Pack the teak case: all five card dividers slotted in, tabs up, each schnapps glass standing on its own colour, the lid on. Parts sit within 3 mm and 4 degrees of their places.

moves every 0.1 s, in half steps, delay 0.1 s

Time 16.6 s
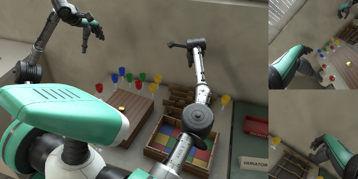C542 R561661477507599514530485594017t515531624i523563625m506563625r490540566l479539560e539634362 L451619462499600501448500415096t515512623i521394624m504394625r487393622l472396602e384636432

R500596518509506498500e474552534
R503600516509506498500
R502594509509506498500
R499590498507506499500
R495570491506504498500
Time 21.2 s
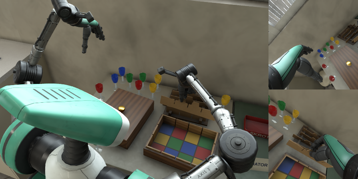C542 R547681436495599486542515589000t515539624i524552625m507553625r490542556l478542551e560634336 L451619462499600501448500415096t515512623i521394624m504394625r487393622l472396602e384636432

R462506391474504509500
R465504394475504510500
R466508399475504510500
R470514406475504507500
R478524435481502505500
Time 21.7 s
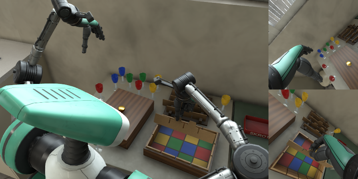C542 R537683407487593465544537582000t515539624i524552625m507553625r490542556l478542551e566633322 L451619462499600501448500415096t515512623i521394624m504394625r487393622l472396602e384636432

R489532468485502504500e500510516
R497528490e498508523
R497516497e495504522
R497506497
hold
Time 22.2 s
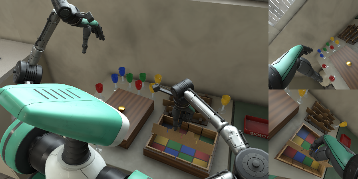C542 R536687403485590459544543579000t515539624i524552625m507553625r490542556l478542551e566634321 L451619462499600501448500415096t515512623i521394624m504394625r487393622l472396602e384636432

R499502496
hold
hold
Rt502510496m499496498r500501500
R497502497498500501500
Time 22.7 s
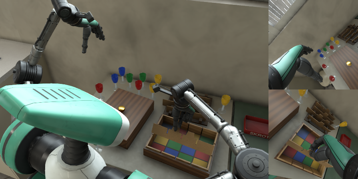C542 R536688403485590459543543579000t515539624i524552625m507553625r490542556l478542551e566634321 L451619462499600501448500415096t515512623i521394624m504394625r487393622l472396602e384636432

R500506500496498501500
R504514502493496501500
R504516502493496501500
R503516500
R501512502500500500500
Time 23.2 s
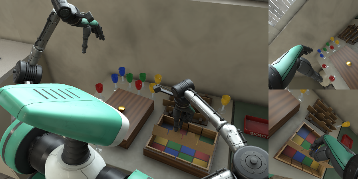C542 R537690404485588455541547578000t516539624i524552625m506553625r490543556l478542551e566635323 L451619462499600501448500415096t515512623i521394624m504394625r487393622l472396602e384636432

R500510500
R500508500
R500508500
R500508500503500497500
R497506497507500496500
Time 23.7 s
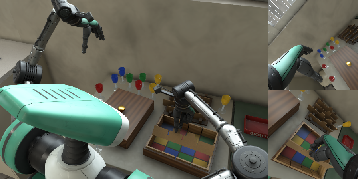C542 R538692405485588455542547578000t516539624i524552625m506553625r490543556l478542551e566636324 L451619462499600501448500415096t515512623i521394624m504394625r487393622l472396602e384636432

R493500488516500492500
R489496478528500487500
R486496473536498484500
R485498469537498482500
R483502467536500481500
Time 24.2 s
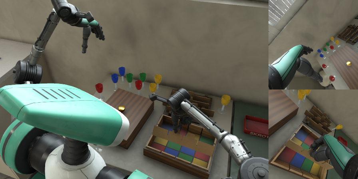C542 R536691403495597475544525586000t516540623i524553625m506554625r490543556l478542551e568637316 L451619462499600501448500415096t515512623i521394624m504394625r487393622l472396602e384636432

R485506466534500482500t501508498i498494498m500494498e507514461
R485512469533500483500e505514465
R486514470530500486500
R491510479521500491500
R495502491
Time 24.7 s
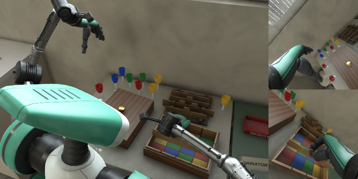C542 R534692397509600503546493589000t516539624i523553625m507553626r490543556l478542551e569640303 L451619462499600501448500415096t515512623i521394624m504394625r487393622l472396602e384636432

R496500495503500497500
R497502497502500499500
hold
hold
R497500497
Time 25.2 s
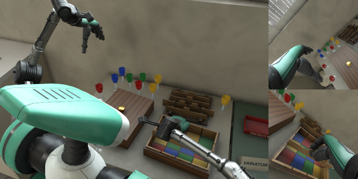C542 R534692397511599506545490588000t516539624i523553625m507553626r490543556l478542551e569641301 L451619462499600501448500415096t515512623i521394624m504394625r487393622l472396602e384636432

hold
R497502497
R497510497502500499500
R496522498503500497500
R496538498
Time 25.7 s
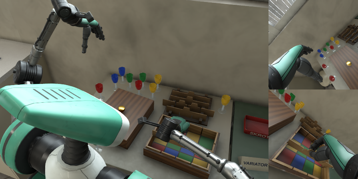C542 R533693396511599507545489588000t516539624i523553625m507553626r490543556l478542551e569641301 L451619462499600501448500415096t515512623i521394624m504394625r487393622l472396602e384636432

R499548498
R499542498
R499530498
R499518498
R499512498
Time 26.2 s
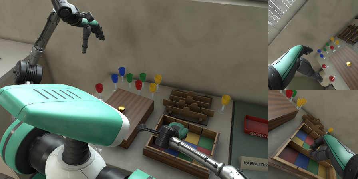C542 R533702397512599508545488588000t515539624i523553625m507553626r490543556l478542551e570645303 L451619462499600501448500415096t515512623i521394624m504394625r487393622l472396602e384636432

R500510497
hold
hold
R499502498500500500500
Rt502509497i499496499m499495497
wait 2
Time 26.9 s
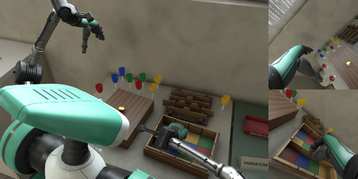C542 R533702397512599508545487588000t515539624i523552625m507553625r490543556l478542551e570645302 L451619462499600501448500415096t515512623i521394624m504394625r487393622l472396602e384636432

R499502498
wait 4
R499506498t501504499i500498500m500497499
R499510498500502500500t500499500i500501500m500501500
hold
R499504498t500498500i500502500m500502500
R500484497t500498500i500503500m500502500
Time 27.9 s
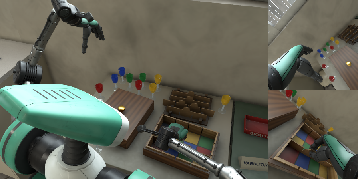C542 R533703397512599508546487588001t515537624i523553626m506554625r490543556l478542551e570645303 L451619462499600501448500415096t515512623i521394624m504394625r487393622l472396602e384636432

R500460500500498500500t500497500i500504500m500504500
R510444515498496501500t500493500i500510500m500508500r500498504l500499501
R523442538498494504500t500494500i500508500r500499504l500498505
R538462565498494504500t500496500m500505500r500497504l500499504
R549484582498496504500t500499500r500499505l500500505e499490555
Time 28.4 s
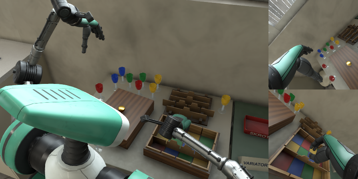C542 R536692402510599507543489589017t515531624i523563626m506562625r490541560l478540553e570643303 L451619462499600501448500415096t515512623i521394624m504394625r487393622l472396602e384636432

R554498588498496504500r500499505l501499504e495488566
R556498591501496504500l501499504
R555498589501494502500
R555500589500494503500r500500502
R555500589500496503500l500500501e482502585
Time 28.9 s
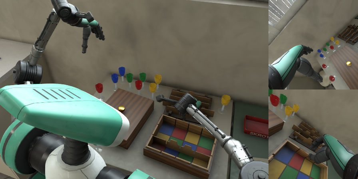C542 R550691425507600506540492591018t515530624i523564626m506563625r490540565l479539559e569640315 L451619462499600501448500415096t515512623i521394624m504394625r487393622l472396602e384636432

R555500589501496504500e477506589
R553500586503496503500e473510590
R549504579501496502500
R536510556501496502500
R520518530
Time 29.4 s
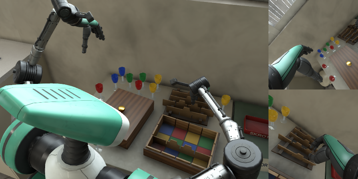C542 R564691448503600504536495593018t515530624i523564626m506563625r490540566l479539560e563641334 L451619462499600501448500415096t515512623i521394624m504394625r487393622l472396602e384636432

R509514511
hold
R499502498
hold
hold
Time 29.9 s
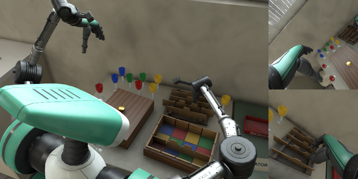C542 R566693450503600505536494593018t515530624i523564626m506563625r490540566l479539560e563642336 L451619462499600501448500415096t515512623i521394624m504394625r487393622l472396602e384636432

hold
hold
hold
R498500494
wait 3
R499518496
R501536494499500498500t500503500i500496500m500497500
R501546494t500505500i500494500m500495500
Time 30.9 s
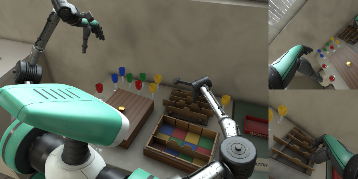C542 R566694450503600505536494593018t515530624i523564626m506563625r490540566l479539560e563643336 L451619462499600501448500415096t515512623i521394624m504394625r487393622l472396602e384636432

R499540496i500494500m500495500
R497526497t500504500i500493499m500495500
Rt500504500i500493499m500495500
Rt500504500i500494500m500495500
Rt500504500i500496500m500494500
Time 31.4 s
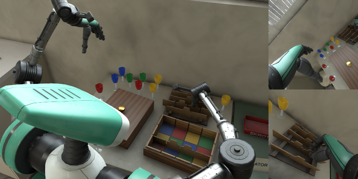C542 R566702450503600504536495593004t515536624i524555625m506556626r490540566l479539560e563646336 L451619462499600501448500415096t515512623i521394624m504394625r487393622l472396602e384636432

Rt500501500i500499500m500499500
Rt500505498i499498498m500498498r500500499l500500499
Rt501510496i499496498m499497497r500500497l501500497
R498498494
R498480494t501509497i499495498m499496498r500500497
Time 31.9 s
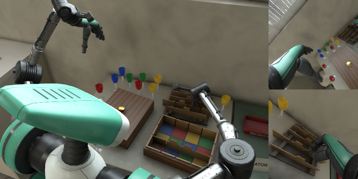C542 R566702450503600504536495593000t515538624i524553625m506553625r490540565l479539559e563646336 L451619462499600501448500415096t515512623i521394624m504394625r487393622l472396602e384636432

R496456495r500500497l501500497e488488523
R496430495r500500497e487480521
R496418495r500500497e485478523
R496424495r500500497l500500498e483478524
R496444495e483486527
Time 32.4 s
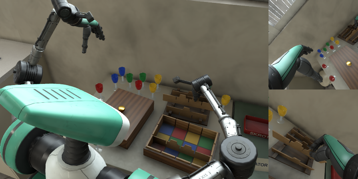C542 R566690450503600505536495593000t515539624i524552625m506553625r491540561l479539555e563641336 L451619462499600501448500415096t515512623i521394624m504394625r487393622l472396602e384636432

R496470495e488502526
Rr499501498l500501498e489508527
hold
hold
R494496484494502502500i499495498m500497499r500501499l500501499
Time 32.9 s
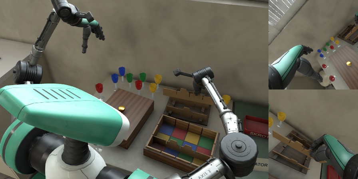C542 R566682450503600504536495593000t515539624i524552625m506553625r490540558l479540552e562638336 L451619462499600501448500415096t515512623i521394624m504394625r487393622l472396602e384636432

R492490468488502507500
R487490443480504511500
R484498420475506513500r500502499l500501500
R481502407470506514500
R480502403467506514500e504498489
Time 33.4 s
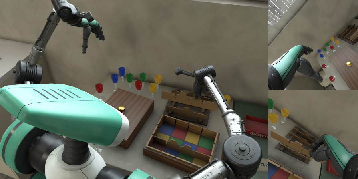C542 R564681439497600492539508592000t515539624i524552625m506553625r490542557l478541551e563636332 L451619462499600501448500415096t515512623i521394624m504394625r487393622l472396602e384636432

R480504403466506515500e502496490
R480506406466506515500e502500493
R483512416467506514500e502506499
R486520429469504513500e499508508
R490528454476504509500
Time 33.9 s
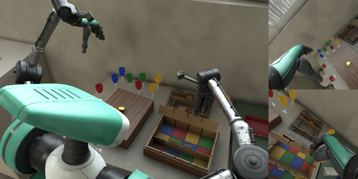C542 R559682416484593466541537583000t515539624i524552625m506553625r490543556l478542551e566635323 L451619462499600501448500415096t515512623i521394624m504394625r487393622l472396602e384636432

R495528478487502506500
R499524493493502504500
R499514496
hold
R497504497
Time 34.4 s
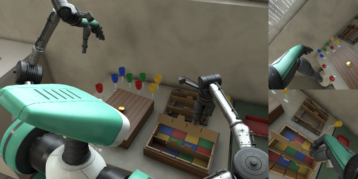C542 R558687409478587456540549577000t515539624i524552625m506553625r490543556l478542551e566637323 L451619462499600501448500415096t515512623i521394624m504394625r487393622l472396602e384636432

hold
hold
hold
R499508498497500497500
R500516503496500493500
